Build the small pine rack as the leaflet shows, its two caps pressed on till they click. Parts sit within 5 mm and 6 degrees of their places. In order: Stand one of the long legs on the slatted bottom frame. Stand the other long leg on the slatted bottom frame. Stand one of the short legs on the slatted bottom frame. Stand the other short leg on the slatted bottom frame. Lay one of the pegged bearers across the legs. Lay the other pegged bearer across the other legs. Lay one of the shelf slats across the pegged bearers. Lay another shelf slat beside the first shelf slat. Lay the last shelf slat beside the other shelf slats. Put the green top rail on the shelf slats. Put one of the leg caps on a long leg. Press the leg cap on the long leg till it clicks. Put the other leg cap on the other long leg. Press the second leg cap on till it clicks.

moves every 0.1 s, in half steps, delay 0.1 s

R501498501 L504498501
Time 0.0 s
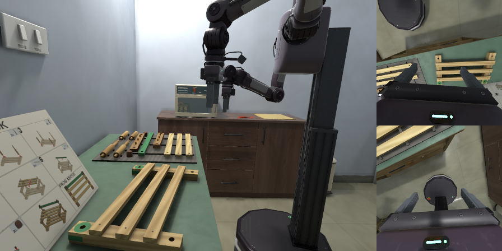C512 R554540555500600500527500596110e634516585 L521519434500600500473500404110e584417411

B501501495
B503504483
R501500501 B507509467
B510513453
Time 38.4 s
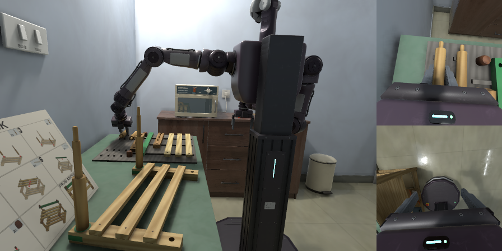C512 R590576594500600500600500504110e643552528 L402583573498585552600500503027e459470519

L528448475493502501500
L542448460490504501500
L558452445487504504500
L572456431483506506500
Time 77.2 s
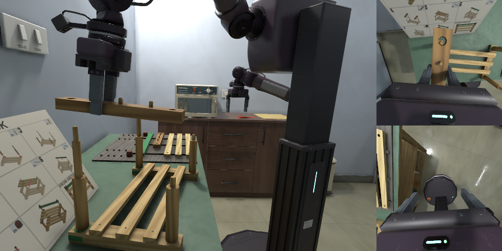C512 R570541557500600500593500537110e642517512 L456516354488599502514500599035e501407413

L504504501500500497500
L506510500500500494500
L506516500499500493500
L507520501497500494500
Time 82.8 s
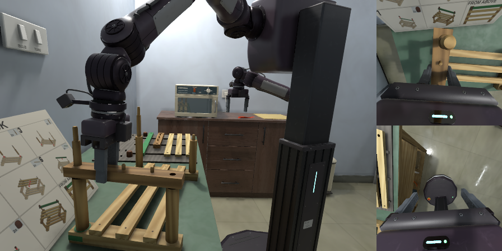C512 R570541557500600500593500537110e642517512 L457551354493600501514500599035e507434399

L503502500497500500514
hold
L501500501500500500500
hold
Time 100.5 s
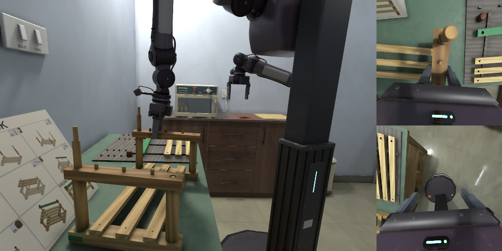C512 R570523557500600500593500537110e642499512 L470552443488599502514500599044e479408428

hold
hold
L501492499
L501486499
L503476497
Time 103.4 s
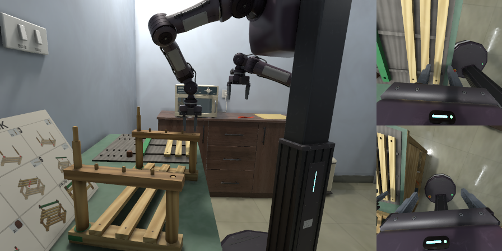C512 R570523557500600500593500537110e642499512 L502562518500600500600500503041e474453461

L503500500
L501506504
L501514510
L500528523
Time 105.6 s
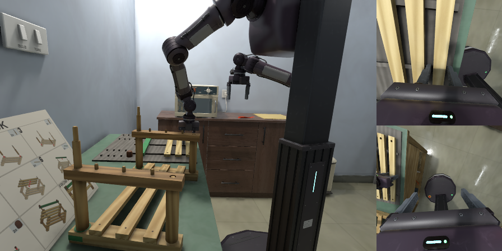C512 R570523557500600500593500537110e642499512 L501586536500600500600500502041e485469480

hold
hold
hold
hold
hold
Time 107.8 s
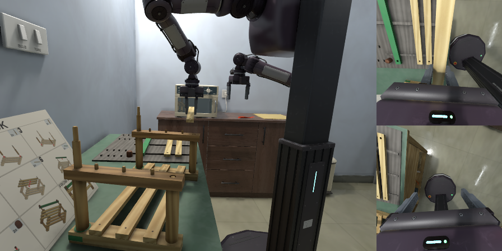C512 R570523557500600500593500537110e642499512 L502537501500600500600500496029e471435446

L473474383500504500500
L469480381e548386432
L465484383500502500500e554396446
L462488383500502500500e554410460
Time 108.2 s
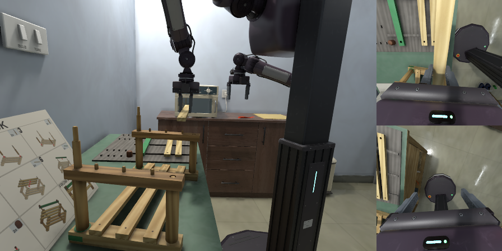C512 R570523557500600500593500537110e642499512 L495532475500600500600500494029e478410429

L458494381500504500500
L456496383
L455500384500502500500
L452502384499504501500
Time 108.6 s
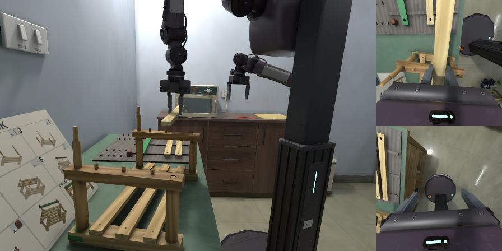C512 R570523557500600500593500537110e642499512 L486531450500600500600500492029e489392423

L449504387e511490494
L446506387500502500500e504502493
L443508390500504500500e494514497
L442508391e487522499
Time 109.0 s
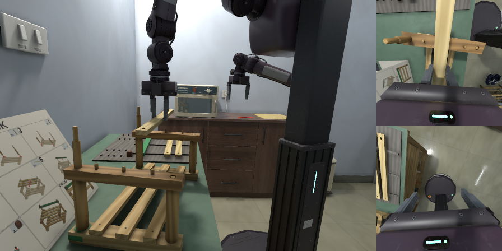C512 R570523557500600500593500537110e642499512 L475533428500600500599500490029e492389422

L445512402499502501500e483532497
L449516415499504501500
L458520435
L470520453
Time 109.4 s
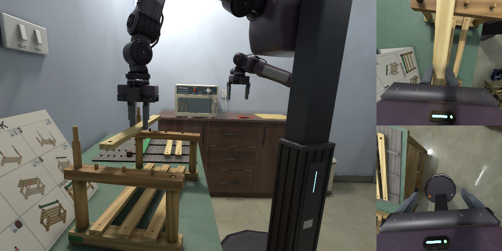C512 R570523557500600500593500537110e642499512 L461537404500600500599500486029e488395422

L484518473
L494516489
L501508496
L503502500
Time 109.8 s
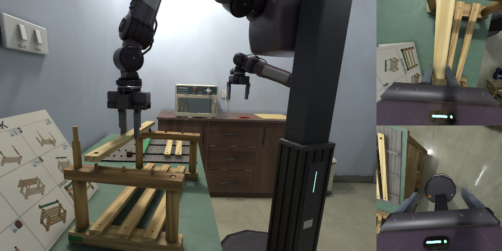C512 R570523557500600500593500537110e642499512 L458541399500600500599500487029e485402422

hold
hold
L501500499501502501500
L501502499
L503504497
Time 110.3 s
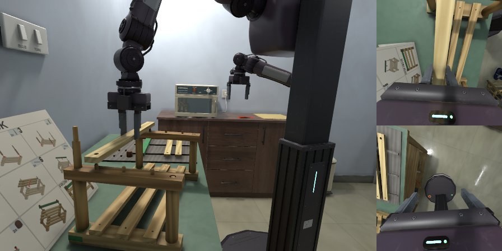C512 R570523557500600500593500537110e642499512 L458541400500600500599500486029e485403422

L503506497
L503512500
L503516500
L503516500
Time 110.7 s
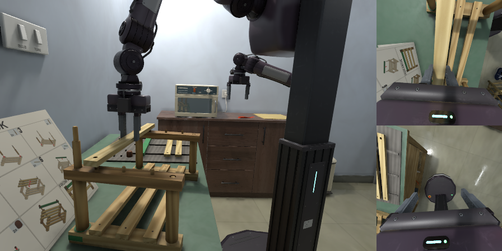C512 R570523557500600500593500537110e642499512 L458544399500600500599500486029e484405422

L501514499
L503510500
hold
hold
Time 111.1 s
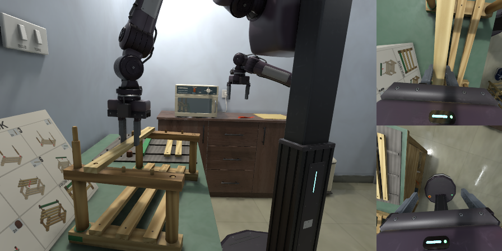C512 R570523557500600500593500537110e642499512 L458547400500600500599500486029e482408423

hold
L501498499
hold
hold
hold
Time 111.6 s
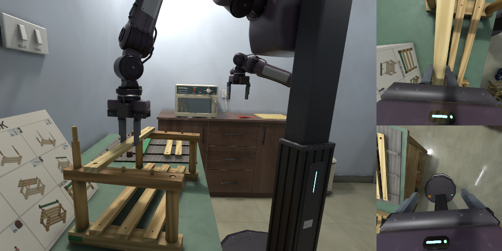C512 R570523557500600500593500537110e642499512 L458547399500600500599500486029e482408423

L503500500500500500513
hold
hold
hold
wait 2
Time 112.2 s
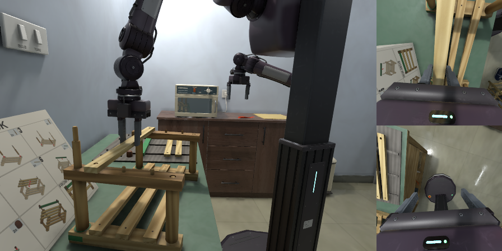C512 R570523557500600500593500537110e642499512 L458547400500600500599500486033e482408423

hold
L504494499
L504488499
L504480499
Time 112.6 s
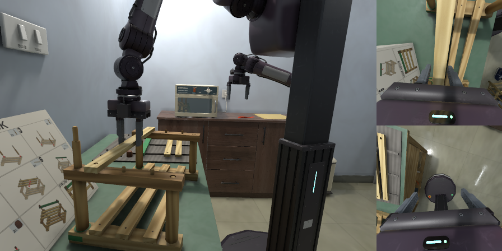C512 R570523557500600500593500537110e642499512 L458547400500600500599500486042e482407423

L503470500
L507462504
L513454513
L525454528500498500500
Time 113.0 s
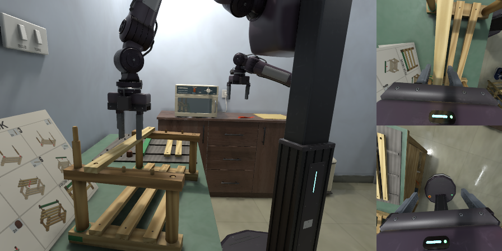C512 R570523557500600500593500537110e642499512 L458542400500600500599500486042e485402423

L537460545
L548468565500496500500e525456500
L557476582e524462499
L561486595501496499500
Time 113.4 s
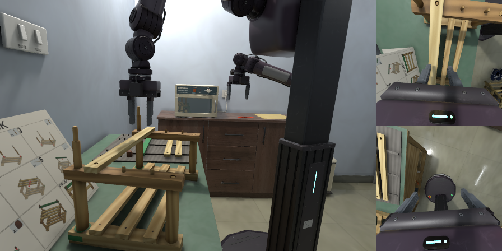C512 R570523557500600500593500537110e642499512 L464533407500600500599500487042e490391423

L559494602501494499500
L555504606500494500500
L551512607500496500500
L545522607500496500500e475538500
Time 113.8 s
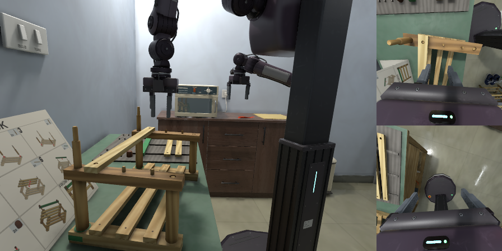C512 R570523557500600500593500537110e642499512 L478531432500600500600500491042e492387424

L541528609500496500500e466556500
L537532610503496500500
L531534610501496499500
L525538610500496500500
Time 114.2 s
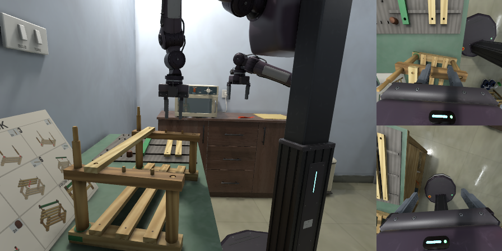C512 R570523557500600500593500537110e642499512 L485536453500600500600500494042e485398425

L520542610500496500500
L517544610500496500500
L513546609500494500500
L509548607
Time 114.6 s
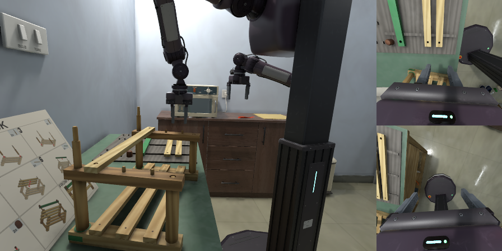C512 R570523557500600500593500537110e642499512 L490545478501600500600499497042e474419434

L503548607500496503500
L500544599500496503500
L497538588500496500500
L496530572
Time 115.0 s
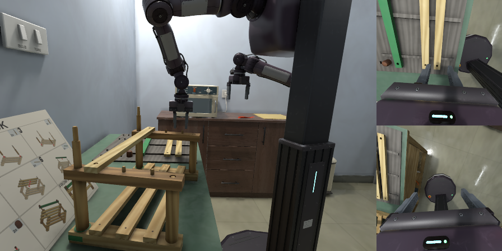C512 R570523557500600500593500537110e642499512 L491557504500600500600500501042e471441449

L496522555501498501500e504534549
L499512533
hold
hold
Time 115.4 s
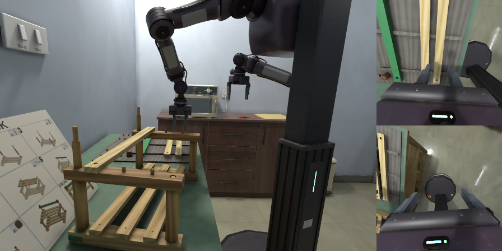C512 R570523557500600500593500537110e642499512 L490562517500600500600500503042e472449459

hold
hold
hold
L501506504
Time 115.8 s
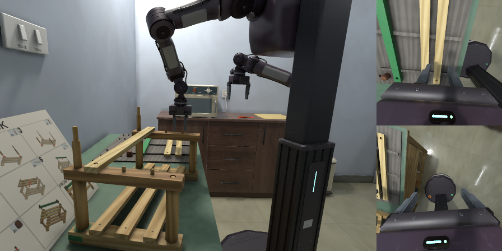C512 R570523557500600500593500537110e642499512 L490562517500600500600500503042e472449459

L501516513
L500530523
L499542533
L499552538
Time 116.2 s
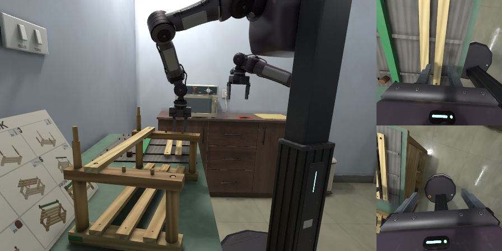C512 R570523557500600500593500537110e642499512 L489566520500600500600500503042e473452462

L500554542
L500550540
L500544534
L501536527
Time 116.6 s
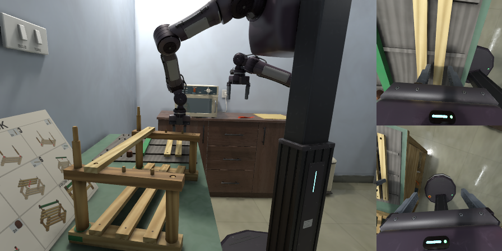C512 R570523557500600500593500537110e642499512 L489578529500600500600500503042e478461472

L501528521
L501520516
L501512510
L501504504
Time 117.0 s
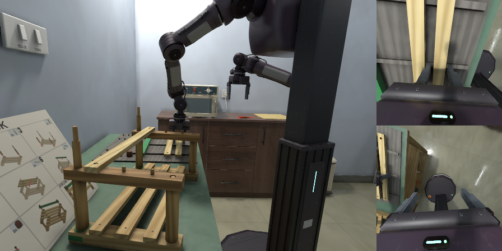C512 R570523557500600500593500537110e642499512 L488585534500600500600500503042e482466479

hold
hold
L503498500500500500460
L503498500500500500460
L503498500500500500460
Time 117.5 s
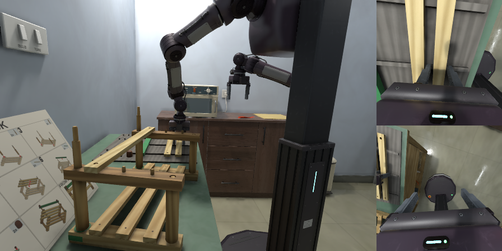C512 R570523557500600500593500537110e642499512 L488586535500600500600500503042e483466479

hold
L503498497500500500460
hold
L501496499
L501492499
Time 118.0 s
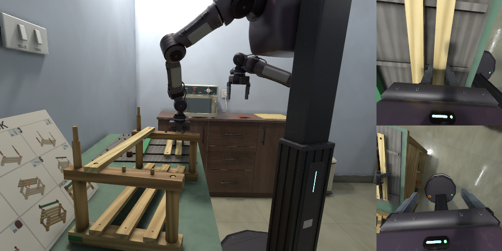C512 R570523557500600500593500537110e642499512 L488586535500600500600500503029e483466479

L501484499
L501474499
L503462500
L503448497
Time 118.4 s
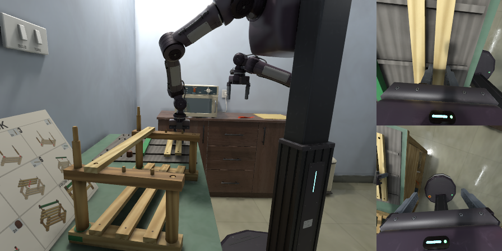C512 R570523557500600500593500537110e642499512 L488584535500600500600500503029e481465478

L501434496
L500422489500502500500
L500414480
L499406465500502500500
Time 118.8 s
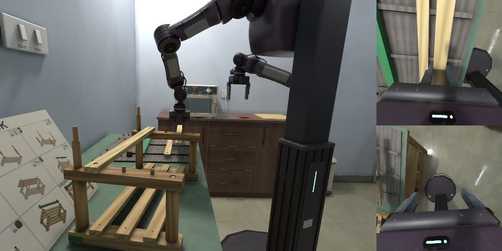C512 R570523557500600500593500537110e642499512 L488572534500600500600500502029e476458473

L497404449500504500500
L494410432499504499500
L494418418497504500500
L493430405500504500500
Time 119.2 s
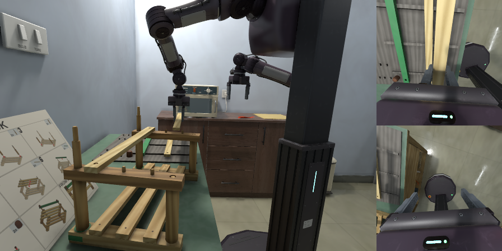C512 R570523557500600500593500537110e642499512 L487552526500600501600500500029e471445459

L491444395500504500500
L490456388499504499500
L491464384499504499500
L490472383500504500500
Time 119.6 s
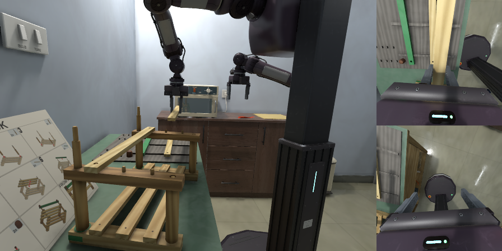C512 R570523557500600500593500537110e642499512 L485537501500600500600500496029e472427440

L489480381
L489484381500502500500e549420442
L490488380500504500500
L490494380
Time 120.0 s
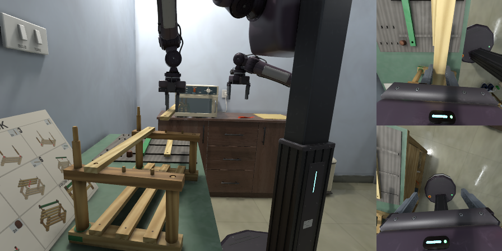C512 R570523557500600500593500537110e642499512 L482533478500600500600500494029e482407425

L490496377499502499500
L487498380500504500500
L487502380e530468487
L489504378499502501500e523480489
